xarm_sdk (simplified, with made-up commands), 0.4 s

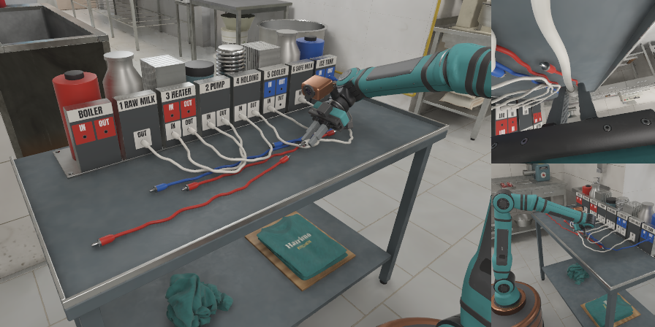R 594 228 80, -33 72 -61, -91 -41 1, 16. Camera -300 641 568, 84 -21 -51, -23 -97 2
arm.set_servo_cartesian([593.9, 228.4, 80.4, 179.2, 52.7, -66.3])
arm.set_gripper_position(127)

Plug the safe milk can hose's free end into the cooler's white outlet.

arm.set_servo_cartesian([676.8, 202.8, 89.7, 180.1, 52.8, -91.7])
arm.set_gripper_position(0)
